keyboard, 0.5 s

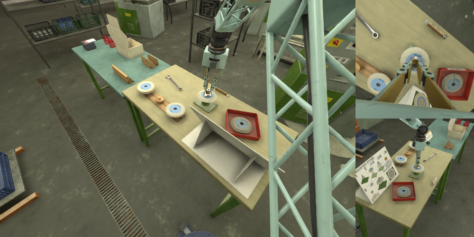R 197 577 727, 0 100 0, 95 0 -32, 18. Camera 725, 0 77 64, 100 0 0

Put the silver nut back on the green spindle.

> a1 w1 e43 x7
